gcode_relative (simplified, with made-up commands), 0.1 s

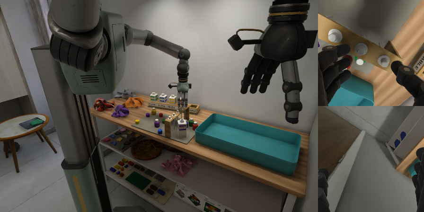R 515 -383 511, 0 0 -100, 0 100 0, 126, tips 0 -75 145, 23 74 147, 0 74 147, -23 74 147. L 427 412 168, 0 0 -100, 16 99 0, 61, tips 0 40 145, 23 -39 147, 0 -39 147, -23 -39 147. Base. Camera 289 -753 670, -2 91 -41, 100 0 -5

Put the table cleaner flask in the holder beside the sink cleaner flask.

T2 G91 G1 X-2.7 Y-24.3 Z-0.7 A-0.1 B0.0 C1.7 S62.0
